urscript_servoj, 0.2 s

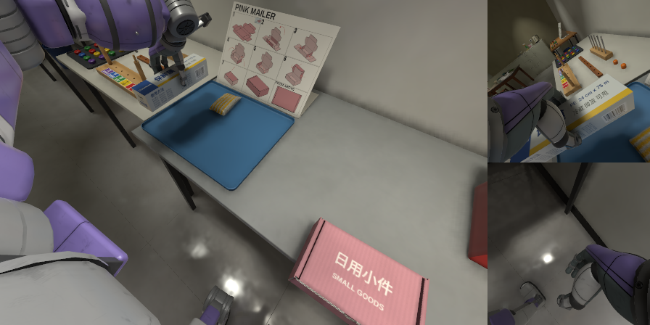R joints 2 46 -52 73 5 -20 140, 28 -304 437, -10 60 -80, 13 -78 -61, 45, tips 15 17 124, 21 77 125, 4 77 125, -13 77 122. L joints 129 66 -109 85 57 -90 107, 529 518 926, 1 3 -100, -7 -100 -3, 52, tips 16 -13 125, 21 -80 125, 4 -81 125, -13 -81 121. Torso joints 388. Base. Head 32 54. Camera 162 38 1257, 50 30 -81, 52 -85 0
servoj([0.0329, 0.8094, -0.9090, 1.2655, 0.0917, -0.3500, 2.4478]) # right
rq_move(135) # right
set_thumb([0.015, 0.017, 0.124]) # right
set_index([0.021, 0.077, 0.125]) # right
set_middle([0.004, 0.077, 0.125]) # right
set_ring([-0.013, 0.077, 0.122]) # right
servoj([2.2559, 1.1559, -1.9053, 1.4777, 1.0025, -1.5695, 1.8644]) # left
rq_move(116) # left
set_thumb([0.016, -0.013, 0.125]) # left
set_index([0.021, -0.080, 0.125]) # left
set_middle([0.004, -0.081, 0.125]) # left
set_ring([-0.013, -0.081, 0.121]) # left
set_torso([0.388])
set_base([0.000, 0.000, 0.0000])
set_head([0.5512, 0.9495])

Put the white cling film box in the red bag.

set_middle([0.004, 0.076, 0.125]) # right
servoj([2.3230, 1.2003, -1.8710, 1.6673, 0.9656, -1.6438, 1.8176]) # left
rq_move(154) # left
set_thumb([0.017, -0.043, 0.119]) # left
set_index([0.020, -0.062, 0.122]) # left
set_middle([0.004, -0.072, 0.124]) # left
set_ring([-0.012, -0.077, 0.121]) # left
set_base([0.000, 0.000, 0.0001])
